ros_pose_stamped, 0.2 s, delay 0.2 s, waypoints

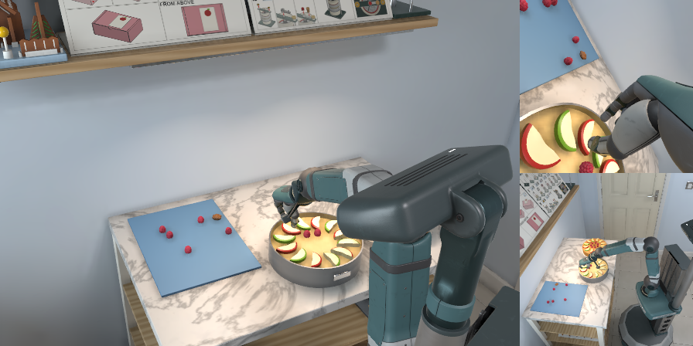R 523 -250 105, 5 -28 -96, 98 -19 11, 16, tips 15 25 124, 15 68 126, 7 43 74. Base. Camera -200 635 894, 59 -63 -50, -72 -69 1
pose: {position: {x: 0.5233, y: -0.2503, z: 0.1046}, orientation: {x: 0.769, y: 0.622, z: -0.070, w: 0.128}}
gripper: {position: 0.0156}
thumb: {thumb_x: 0.0148, thumb_y: 0.0253, thumb_z: 0.1244}
index: {index_x: 0.0155, index_y: 0.0684, index_z: 0.1257}
middle: {middle_x: 0.0067, middle_y: 0.0433, middle_z: 0.0739}
base: {forward: 0.0000, left: 0.0000, turn_left: 0.000}

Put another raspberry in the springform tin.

pose: {position: {x: 0.6000, y: -0.1601, z: 0.0933}, orientation: {x: 0.752, y: 0.655, z: -0.027, w: 0.075}}
gripper: {position: 0.0162}
thumb: {thumb_x: 0.0150, thumb_y: 0.0255, thumb_z: 0.1245}
index: {index_x: 0.0146, index_y: 0.0686, index_z: 0.1257}
middle: {middle_x: 0.0066, middle_y: 0.0432, middle_z: 0.0730}
base: {forward: 0.0002, left: 0.0000, turn_left: 0.000}
